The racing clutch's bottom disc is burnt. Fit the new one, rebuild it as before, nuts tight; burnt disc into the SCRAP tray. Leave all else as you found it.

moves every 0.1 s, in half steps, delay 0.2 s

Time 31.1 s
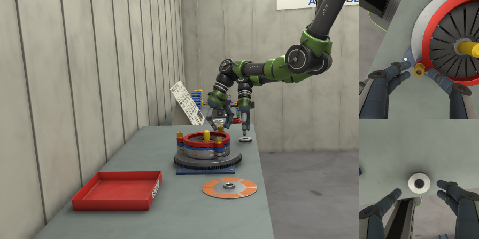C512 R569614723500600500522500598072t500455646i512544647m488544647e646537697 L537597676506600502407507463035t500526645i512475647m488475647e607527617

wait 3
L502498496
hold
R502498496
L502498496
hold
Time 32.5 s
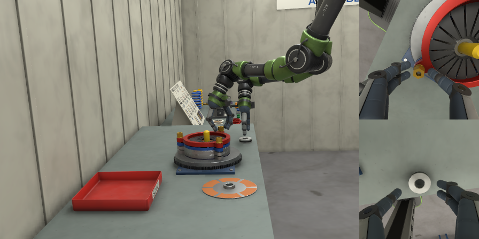C512 R569614723500600500522500598072t500455646i512544647m488544647e646537697 L537597675506600502407507463033t500526645i512475647m488475647e607527617

Lt500495500i500505500m500505500
Lt500495500i500505500m500505500
Lt500495500i500505500m500505500
Lt500501500i500505500m500501500
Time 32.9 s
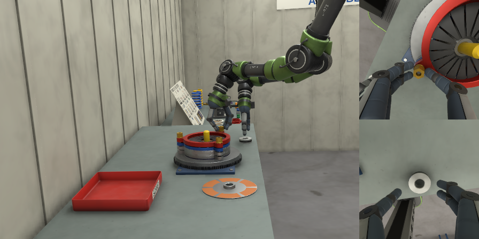C512 R569614723500600500522500598072t500455646i512544647m488544647e646537697 L537597675506600502407507463021t500519645i512482647m488482647e607527617

Lt500501500i500505500
Li500505500
Li500506500
Lt500492497i500505498m500507498
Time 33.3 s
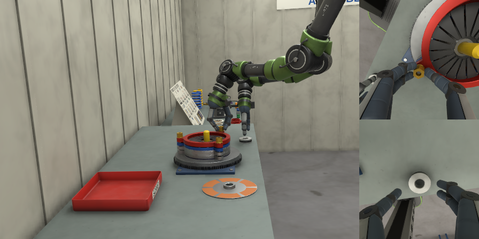C512 R569614723500600500522500598072t500455646i512544647m488544647e646537697 L537597675506600502407507463016t500519646i512488647m488483647e607527617

Lt500480491i500513494m500516494
Lt500471484i500520488m500524489
Lt500475487i500517491m500520491
Lt500476489m500521491
Lt500477489
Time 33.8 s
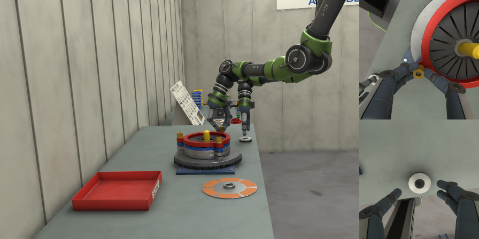C512 R569614723500600500522500598072t500455646i512544647m488544647e646537697 L537597675507600502407507463010t500515644i512491646m488485646e607527617

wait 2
R500498498502524500500t500508500i500492500m500492500 L502496498500490500500
R500500498504552498500t500512500i500488500m500488500 L502496496500480500500
R502500498506588498500t500512500i500488500m500488500 L502496496500464500500
R502498498508614495500t500512500i500488500m500488500 L502498496500452500500t500475488i500517492m500522490
